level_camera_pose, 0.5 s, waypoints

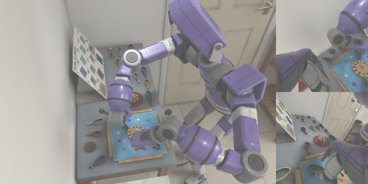R -102 1056 778, -25 95 19, 56 -1 83, 21, tips 15 22 124, 15 71 126, 7 44 64, -10 42 56. L 9 904 534, 1 99 16, 100 -1 0, 38, tips 15 -6 124, 15 -76 126, 6 -43 74, -10 -40 66. Base. Camera 1106, 0 74 68, 100 1 0
R474764445475595519556499583021t500500500i500500500m500500500r500500500 L502726383501599516600499500038t500500500i500500500m500500500r500500500 B500500500

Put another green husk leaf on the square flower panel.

R462752469471595513537499593021i500501500m499499509r500499509 L501734419504597522600495504024t500490500i500503500r500500501
